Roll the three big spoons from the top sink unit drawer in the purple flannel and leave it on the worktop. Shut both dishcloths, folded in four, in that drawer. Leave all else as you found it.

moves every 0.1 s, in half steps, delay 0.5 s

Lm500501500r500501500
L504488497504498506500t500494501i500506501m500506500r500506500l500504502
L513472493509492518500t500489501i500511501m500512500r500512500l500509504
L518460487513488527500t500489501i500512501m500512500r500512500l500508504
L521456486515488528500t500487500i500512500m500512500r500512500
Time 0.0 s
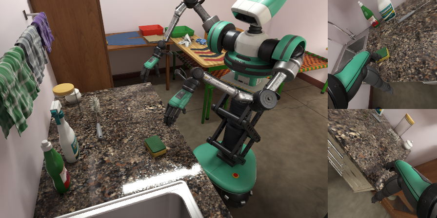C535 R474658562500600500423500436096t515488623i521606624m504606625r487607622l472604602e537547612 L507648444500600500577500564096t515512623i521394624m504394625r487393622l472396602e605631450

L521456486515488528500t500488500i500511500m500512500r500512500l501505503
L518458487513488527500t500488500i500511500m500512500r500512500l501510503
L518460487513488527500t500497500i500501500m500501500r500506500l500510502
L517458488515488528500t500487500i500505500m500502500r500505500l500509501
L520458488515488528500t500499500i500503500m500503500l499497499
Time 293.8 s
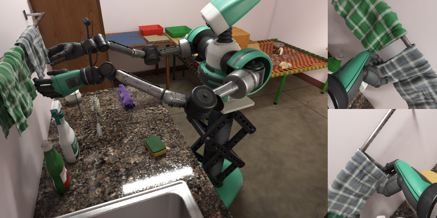C535 R378580456457510410411510544036t515521624i521573625m504572625r487572621l472575609e476610541 L393580411411510544543491590036t515479625i521428626m504428626r487428622l472425609e526602402

Rt500504500i500495500m500495500r500496500l500495500 Lt500495500i500506500m500506500r500506500l500505500
Rt500504500i500495500m500495500r500496500l500495500 Lt500495500i500506500m500506500r500506500l500506500
Rt500504500i500495500m500495500r500496500l500495500 Lt500494500i500506500m500506500r500506500l500506500
Rt500504500i500495500m500495500r500496500l500495500 Lt499494500i500506500m500506500r500506500l500506500
Rt500504500i500495500m500495500r500496500l500495500 Lt499494500i500507500m500506500r500506500l500506500
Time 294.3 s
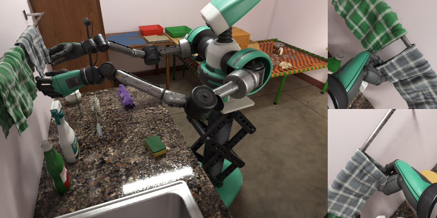C535 R378580456457510410411510544024t515526624i521566625m504565625r487566621l472568609e476610541 L393580411411510544543491590022t515472625i521436626m504435626r487436622l472431609e526602402

Rt500504500i500495500m500495500r500496500l500495500 Lt500494500i500507499m500506500r500506499l500506500
Rt500504500i500495500m500495500r500496500l501495500 Lt500494499i500506498m500506499r500505499l500506500
Rt499505500i500494500m500495500r500496500l501495500 Lt500492499l501506500
Rt499505500i500494499m500495500r500495500l500495500 Lt501490497i500506498m500503498l501505500
Rt500505500i500494499m500496500r500495500l500496500 Lt502476490i498513495m500506496
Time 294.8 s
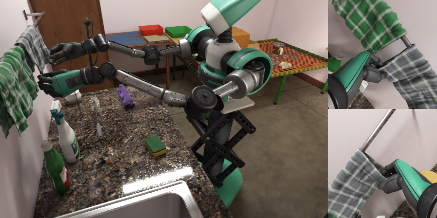C535 R378580456457510410411510544009t515533624i521558625m504557625r487559621l472559609e476610541 L393580411411510544543491590003t515464625i521446626m504445626r487446622l472441609e526602402

Rt500507500r500495500l500497500 Lt505464481i497521490m501510494
Ri500497499m500498499r500496500 Lt506460477i497524488m501511494
Rt502520493i499490496m500494497r500497500 Lt506460477
Rt504534484i497482492m501490495
Rt506543476i496477488m502487493
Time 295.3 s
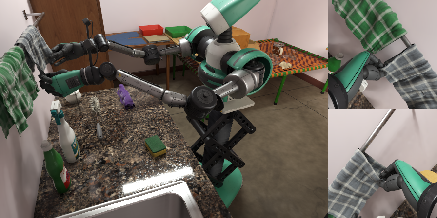C535 R378580456457510410411510544000t515537625i521551626m504550626r487553621l472552609e476610541 L393580411411510544543491590000t515461626i522448626m504450626r487452621l472449610e526602402

hold
hold
Rm503488493
hold
R512488504502500496500 L512488504502500496500
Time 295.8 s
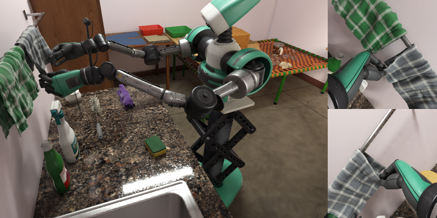C535 R378580456457510410411510544000t515538626i522549625m503548626r487547622l472549609e476610541 L393580411411510544543491590000t516459625i522449626m507451626r487453621l473451610e526602402

R529468510504500488500e494480517 L530468511505500489500
R543450517506500483500 L545448518505500485500
R548444520507500481500 L551442519506500483500
R549444518507498481500 L549444518507500481500
R546446516508500479500 L546446516508500479500e508456493
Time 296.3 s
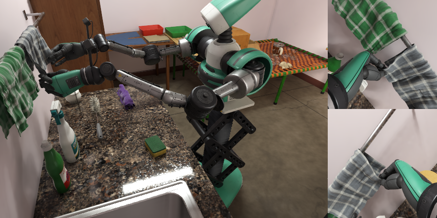C535 R378580456457510410411510544000t513541625i522547625m503548626r487547621l472549609e476610541 L393580411411510544543491590000t516459625i522449626m507451626r487453621l473451610e526602402

R544446515509500478500 L545446518507500477500
R546446516508500479500 L546444516507502477500
R549450518506500483500 L549448518507502481500
R553454520505500489500 L552452517504500488500
R553456520504500493500 L554454518502500492500
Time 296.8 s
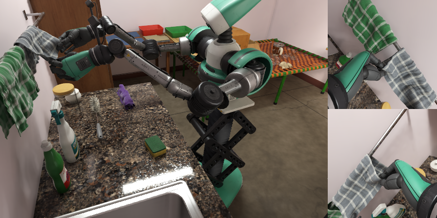C535 R390567460459521411413521545000t513541625i522548625m503548626r487547621l472549609e475603544 L405568415413520544540479589000t516459625i522449626m507451626r487453621l473451610e529596399

R553456520501500494500 L554454518501500494500
R556466522501500494500e500480518 L557464520503500495500e517480484
R561484522503500495500 L562482520503500495500
R564496523503498495500 L564494523
R567502523503498495500 L566500524501502494500
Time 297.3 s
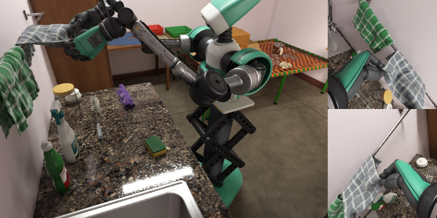C535 R403555464463532413417531546000t514542625i522548625m503548626r487547621l472549609e474593544 L418555420417531546536468587000t516459625i522449626m507451625r487453621l473451610e530586398

R567504523503500495500 L566502524
R567504523503500495500 L566502524503500495500
R563508523502498492500 L564506523504500493500e522500482
R556514522503498490500e500502518 L559512521503500490500e522498484
R542532514505500487500e501496530 L546526516505502487500
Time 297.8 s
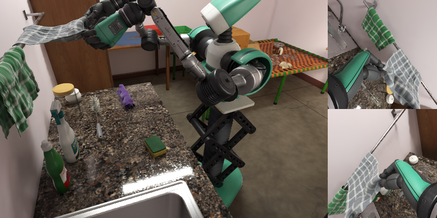C535 R419549470465535413419535547000t514542625i522548625m503548626r487547621l472549609e474591548 L434549425418534546535465587000t516459625i522449626m507451625r487453621l473451610e535583394

R527550509507500481500e502494537 L528548512507502481500
R513564505510500476500e503494539 L514564507507500477500
R509568504510498476500e504492540 L511570505508500475500
R511568505508500475500e505494538 L512568504508500475500
R513566506508500475500e506492537 L513566505507502477500
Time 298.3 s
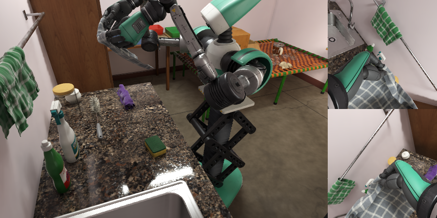C535 R434551475467538414420538547000t514542625i522548625m503548626r487547621l472549609e474593552 L449551431420538547533462586000t516459625i522449626m507451625r487453621l473451610e540583389

R514566507510500476500e504498527 L515566505507502477500
R513566506510500476500e503506517 L513566505510500476500
R512568504508498475500e504506520 L512566504508500475500
R509568504508500475500e504508520 L512568504508500475500
R511568505510500476500 L511570505508500475500
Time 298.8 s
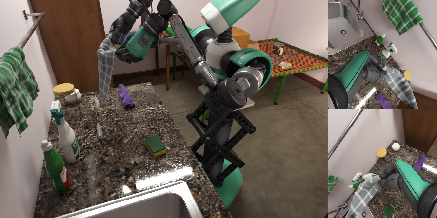C535 R440569477476550417430550551000t514542624i522548625m503548626r487547621l472549609e475592562 L455569433430550550523449583000t516459625i522449626m507452625r487453621l473451610e542588387

R513568506510500476500 L511568505508500475500e504518497
R510552503507500481500e501510507 L509552504507500481500e506508496
R505524503e501498507 L506524501e505500498
R502504501
hold
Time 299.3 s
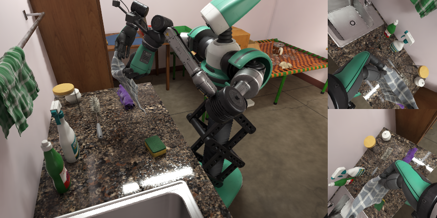C535 R443587479488560421442561555000t514542624i522548625m503548626r487547621l472549609e476593569 L459587434442560555511439579000t516458624i522449626m507452625r487453621l473451610e543594386

hold
hold
hold
hold
B497500500
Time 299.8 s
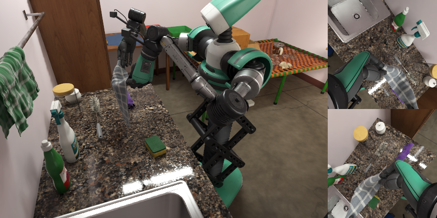C535 R445596479495564423449564557000t514542624i522548625m503548626r487547621l472549609e476595570 L461596435449564557505435576000t516458624i522449626m507452625r487453621l473451610e544596386

B487501500
B472502499
R512494504500500500500 B457503499
B447504499
B441505499
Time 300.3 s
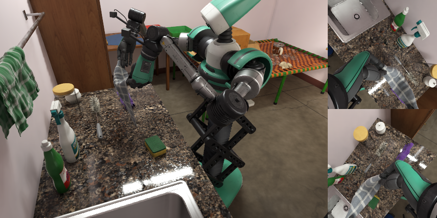C535 R445596479495564423449564557000t514542624i522548625m503548626r487547621l472549609e476595570 L461596435449564557505435576000t516458624i522449626m507452625r487453621l473451610e544596386

B441505498
B447504498
B457503499
B471502499
B486501500
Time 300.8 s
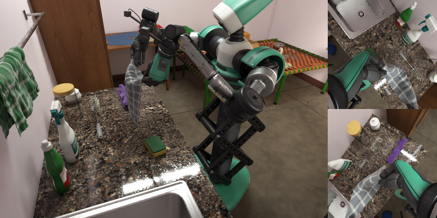C535 R464596485495564424449564557000t514542624i522548625m503548626r487547621l472549609e492595574 L479596440449564558505435576000t516458624i522449626m507452625r487453621l473451610e559596390

hold
hold
hold
hold
hold
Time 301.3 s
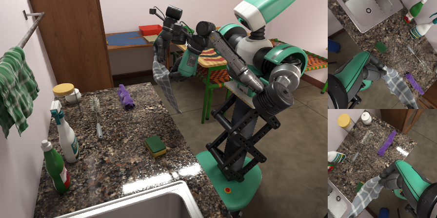C535 R488595492494564423449564558000t514542624i522548625m503548626r487547621l472549609e517595581 L503595447449564558506436576000t515458624i522449626m507452625r487453621l473451610e583596397

hold
hold
hold
hold
hold
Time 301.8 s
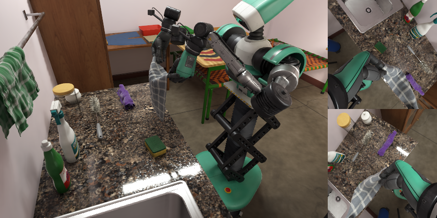C535 R486596491494564424449564558000t514542624i522548625m503548626r487547621l472549609e518595581 L501596446449564558505435576000t515458624i522449626m506453625r487453621l473451610e584596397

hold
hold
hold
hold
hold
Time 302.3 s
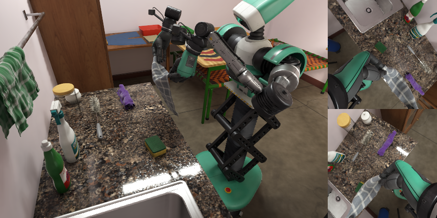C535 R486596491494564424449564558000t514542624i522548625m503548626r487547621l472549609e518595581 L501596446449564558505435576000t515458624i522450626m506453625r487453621l473451610e584596397

hold
hold
hold
hold
hold
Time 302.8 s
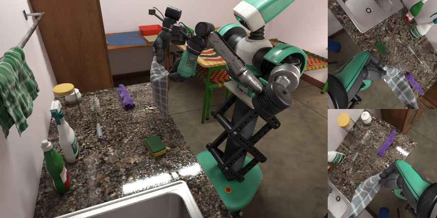C535 R486596491494564424449564558000t514542624i522548625m503548626r487547621l472549609e518595581 L501596446449564558505435576000t515458624i522450626m506453625r487453621l473451610e584596397

hold
hold
hold
hold
hold
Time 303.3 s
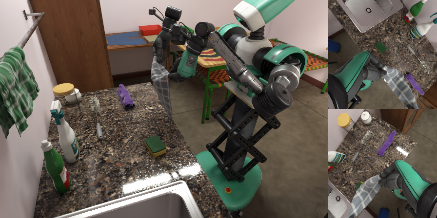C535 R486596491494564424449564558000t514542624i522548625m503548626r487547621l472549609e518595581 L501596446449564558505435576000t515458624i522450626m506453625r487453621l473451610e584596397

hold
hold
hold
R516508508499500502500 L516508508499500502500
R530518515498500504500 L529518517498500504500
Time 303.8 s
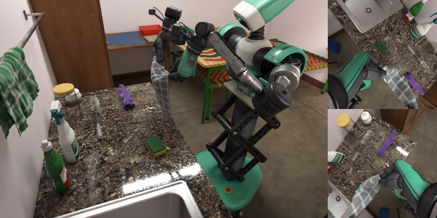C535 R486596491494564424449564558000t514542624i522548625m503548626r487547621l472549609e518595581 L501596446449564558505435576000t515458624i522450626m506453625r487453621l473451610e584596397

R538522522498500504500 L538522522498500504500
R538520522498498504500 L538520522498500504500
R537522521498498504500 L538522519498500504500
R536522518498498504500 L536522518498500504500
R536522518498500504500 L535522520498500504500
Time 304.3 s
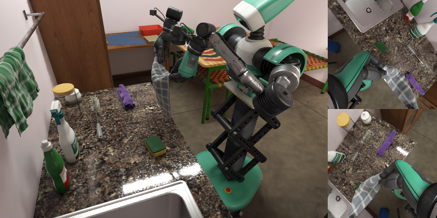C535 R488598492494564423449564557000t514542624i522548625m503548626r487547621l472549609e518595582 L503597447448564557506436576000t515458624i522450626m506453625r487453621l473451610e584597396

R537522521500500504500 L537520521497500505500
R537522521500500504500 L537520521
R535522520498498504500 L536522518498500504500
R523530512 L525532513
R511540505 L513540506
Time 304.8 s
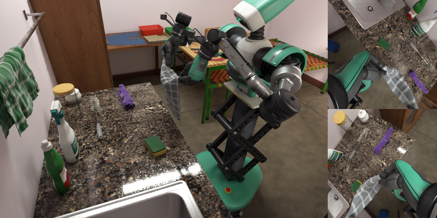C535 R498603497491562422446563556000t514542624i522548625m503548626r487547621l472549609e521600591 L513603453446562556508437578000t515458624i522450626m506453625r487453621l473451610e590600393

R504546502 L504544502
R502546501 L502546501
R503546499e511510514 L502546501e521512493
R502544501 L503544499
R494534499 L496536498
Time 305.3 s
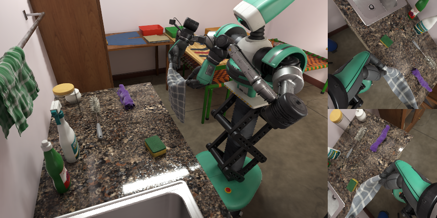C535 R505609501489561421443561555000t514542624i522548625m503548626r487547621l472549609e525603599 L521609457443561555510439579000t515458624i522450626m506452625r487453621l473451610e595603391

R485526495 L487528495
R470514489 L471516490
R460506486 L461506485
R456502485 L455502482
R457502483 L456502485
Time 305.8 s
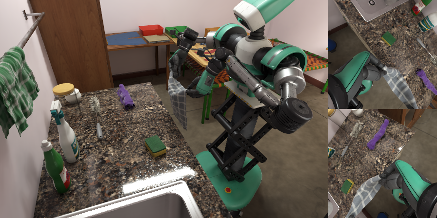C535 R506622501490561421443561555000t514542624i522548625m503548626r487547621l472549609e528607603 L521622457443561555510439579000t515458624i522450626m506452625r487453621l473451610e600607390

R459508484 L458506486
R462514487500500500500 L462512487
R463520488501500498500 L462520486501500498500
R462520487 L462522486
R462522486501502498500 L462522486501500498500
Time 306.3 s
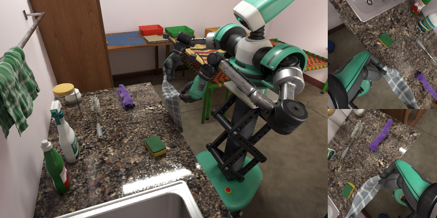C535 R498625499490561422443561555000t514542624i522548625m503548626r487547621l472549609e527609600 L514625454444562555510439578000t515457624i522450626m507452625r487453621l473451610e598609391

R462522486 L464522486
R463522488501500498500e492502485 L464522486501500498500e486502506
R463522488501500498500e492500485 L463522488e485500508
R463522488502500496500 L464524486502498496500
R466524487 L466526487
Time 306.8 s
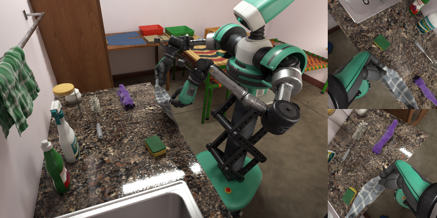C535 R486630495491562422444562555000t514542624i522548625m503548626r487547621l472549609e525611596 L502630450445562556509438578000t515457624i522450626m507452625r487453621l473451610e594612393

R466528487502500496500 L466528487502500496500
R466528487502500496500 L465528489502500496500
R466528487500500496500 L466528487503500495500
R468528488500502496500 L468528488
R467526490502502496500 L468528488500500496500
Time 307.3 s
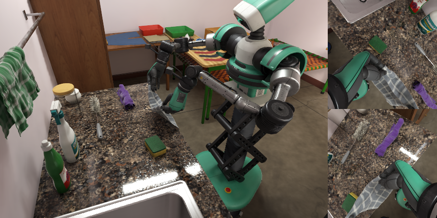C535 R477636491493563423446563556000t514542624i522548625m503548626r487547621l472549609e523612591 L492636447446563556507437578000t515457624i522449626m507452625r487453621l473451610e589613395

R470524489502500496500 L470526489500500496500
R479514494 L479514492
hold
R500498500 L502498501500498500500
hold
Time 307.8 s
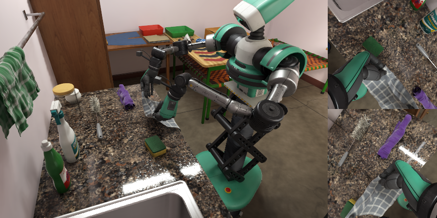C535 R468644488495564423449564557000t514542624i522548625m503548626r487547621l472549609e521615585 L483644444449564557506436576000t515457624i522449626m507453625r487453621l473451610e585615399

hold
hold
hold
hold
hold
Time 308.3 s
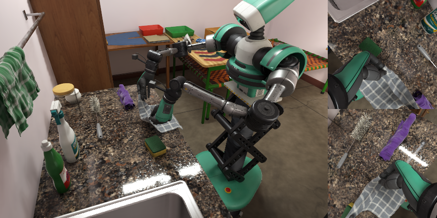C535 R464647487496564424449565557000t514542624i522548625m503548626r487547621l472549609e520616581 L480647442450565557504436576000t515457624i522449626m507453625r487453621l473451610e582616401

hold
hold
hold
hold
hold
hold
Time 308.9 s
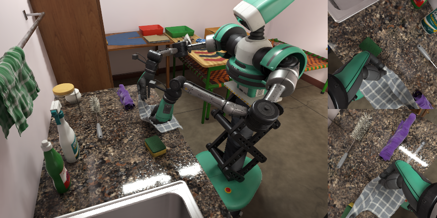C535 R464647487496564423449565557000t514542624i522548625m503548626r487547621l472549609e520616581 L480647443450565557504436576000t515457624i522449626m507453625r487453621l473451610e582616401

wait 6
L500500500
hold
hold
hold
hold
hold
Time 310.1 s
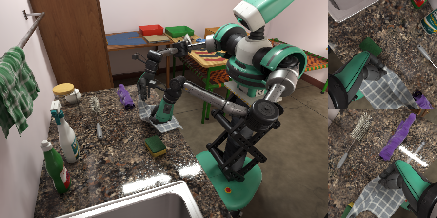C535 R464647487496564423449565557000t514542624i522548625m503548626r487547621l472549609e520616581 L480647443450565557504436576000t515457624i522449626m507453625r487453621l473451610e582616401

hold
hold
hold
hold
hold
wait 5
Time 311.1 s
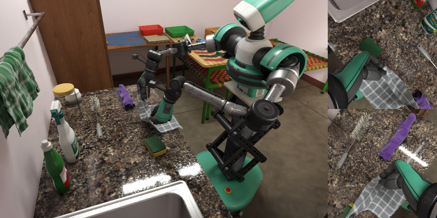C535 R464647487496564423449565557000t514542624i522548625m503548626r487547621l472549609e520616581 L480647443450565557504436576000t515457624i522449626m507453625r487453621l473451610e582616401

hold
hold
hold
hold
hold
hold
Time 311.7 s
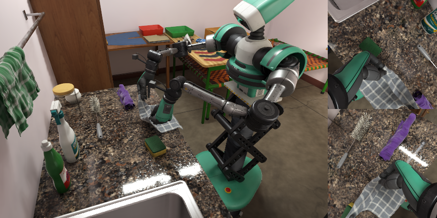C535 R464647487496564423449565557000t514542624i522548625m503548626r487547621l472549609e520616581 L480647443450565557504436576000t515457624i522449626m507453625r487453621l473451610e582616401

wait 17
Lt505464479
hold
hold
hold
hold
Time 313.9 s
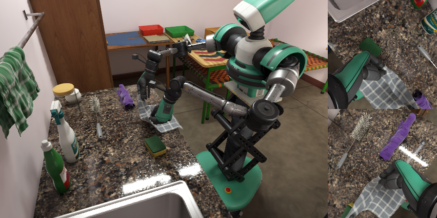C535 R464647487496564423449565557000t514542624i522548625m503548626r487547621l472549609e520616581 L480647443450565557504436576000t515457624i522449626m507452625r487453621l473451610e582616401

hold
hold
hold
hold
hold
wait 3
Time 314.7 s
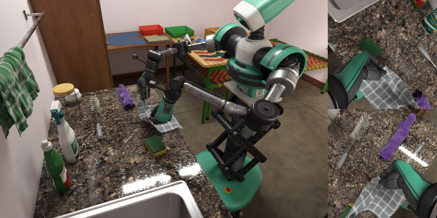C535 R464647487496564423449565557000t514542624i522548625m503548626r487547621l472549609e520616581 L480647443450565557504436576000t516456624i522448626m507452625r487453621l473451610e582616401

R510502507502500496500 L511500505502500496500
R521504513504500493500 L520502510503500495500
R525504517504500491500 L525504513504500493500
R523504516503500490500 L525506513503500490500
R523506516503500490500 L524506514503502490500
R523506516504500493500 L524506514502502492500
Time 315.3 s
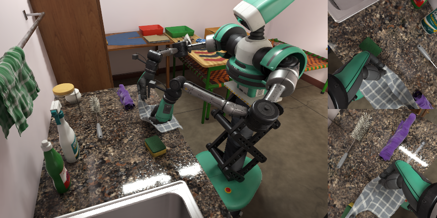C535 R464647487496564424449565557000t514542624i522548625m503548626r487547621l472549609e520616581 L480647443450565557504435576000t516456624i522448626m507452625r487453621l473451610e582616401

R523508516504500491500 L523506512502500492500e505496494
R522508513504500491500e502494510 L524508510503500490500
R523510512504500491500 L523510512503500490500
R521510511504500491500 L523512512503500490500
R522514513505502489500 L523514512503500490500
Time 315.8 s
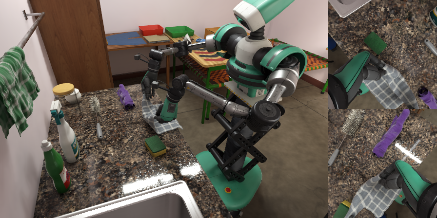C535 R471648491501567425455567559000t514542624i522549625m503548626r487547621l472549609e521616584 L486648446455567559499433575000t516456624i522448626m507452625r487453621l473451610e583617401

R521512511505500489500 L521512511503500490500
R521512511504500491500 L521512511503500490500
R521512511504500491500 L521512511502500487500
R521514511504500491500 L522514509502500487500
R521516511505500489500 L521516508503500490500
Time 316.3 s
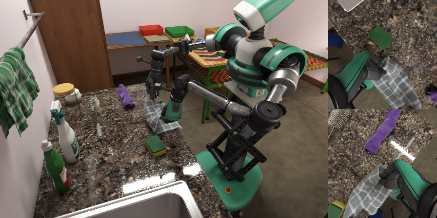C535 R477651494506569428460568562000t514543624i522549625m503548626r487547621l472549609e522616587 L493651449460569560493432573000t516456624i522448626m507452625r487453621l473451610e584617400

R520518510505500489500 L521518508503500490500
R520518510504500491500 L519518507503500490500
R520518510504500491500 L518516509500500491500
R520516510504500491500 L520516510500500491500
R520518510504500491500 L521518508501500489500
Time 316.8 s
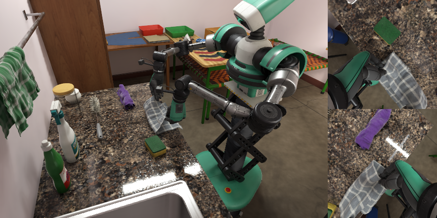C535 R483655497512571431466568565000t514543624i522549625m503548626r487547621l472549609e523617588 L499655452467571562487432572000t516456624i522448626m507452625r487453621l473451610e584618400

R521518508506500492500 L519518507503500490500
R520518505506500492500 L519518507503500490500
R518516505506500492500 L519516507500500491500
R512512504 L512510504499500493500
R505504503
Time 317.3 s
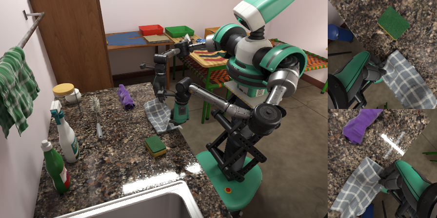C535 R488659500518573434472568568000t514543624i522549625m503548626r487547621l472549609e524618589 L504660454473573562481432571000t516456624i522448626m507452625r487453621l473451610e585620400

hold
hold
R499502502 L501502498
R498504504 L501504498
R497506505 L501506498
